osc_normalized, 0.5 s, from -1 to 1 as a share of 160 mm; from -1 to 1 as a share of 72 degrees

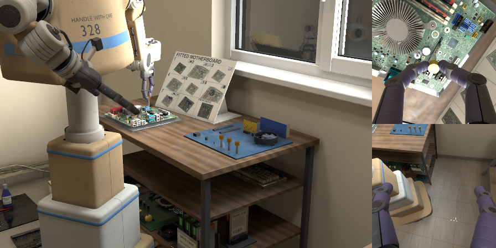R 324 -311 369, 19 74 -65, 93 -35 -12, 126, tips 0 -74 146, 0 74 147. L -132 676 106, -5 8 -100, -5 100 8, 12, tips 0 14 145, 0 -14 146. Base. Camera 920 -1224 651, -39 87 -30, 91 41 -1

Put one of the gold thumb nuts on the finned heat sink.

[-0.006, 0.003, 0.003, 0.000, 0.000, 0.000, -1.00, 0.000, 0.000, 0.000, 0.000, 0.000, 0.000, -0.332, 0.012, -0.048, -0.049, -0.042, 0.148, 1.00, 0.000, 0.000, 0.000, 0.000, 0.000, 0.000, 0.000, 0.000, 0.000]
